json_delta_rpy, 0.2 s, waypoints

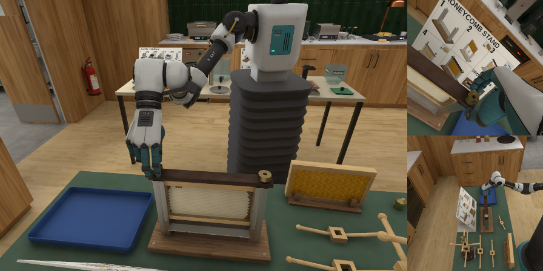R 547 -476 252, -1 0 -100, 99 -13 -1, 39, tips 14 20 124, 24 73 125, 6 75 125, -10 41 61, -21 40 55. Base. Camera 1013 -397 599, -86 7 -50, 9 100 -2

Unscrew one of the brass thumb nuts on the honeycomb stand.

{"arm": {"position": {"x": 1.8, "y": 1.0, "z": -0.3}, "rotation": {"roll": -0.3, "pitch": -0.3, "yaw": -28.8}, "grip": 0.40, "thumb": {"thumb_x": -0.2, "thumb_y": 0.0, "thumb_z": -0.2}, "index": {"index_x": -0.1, "index_y": 0.3, "index_z": -0.3}, "middle": {"middle_x": 0.0, "middle_y": -0.7, "middle_z": -0.1}, "ring": {"ring_x": 0.0, "ring_y": -0.2, "ring_z": 1.9}, "little": {"little_x": 0.6, "little_y": -1.6, "little_z": 2.2}}, "base": {"forward": 0.1, "left": 0.0, "turn_left": 0.0}}
